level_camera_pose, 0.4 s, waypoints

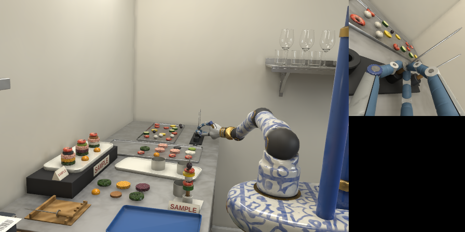R 167 442 1817, -79 9 60, 55 -31 77, 8, tips 0 -18 147, 8 5 146, -8 4 146. Base. Camera 498, 1 20 98, 100 -4 0
R542610704421509560555469577008t500500500i500500500m500500500 B500500500

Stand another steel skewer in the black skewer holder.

R542610704421509560555469577013t500497500i502502500m498501500
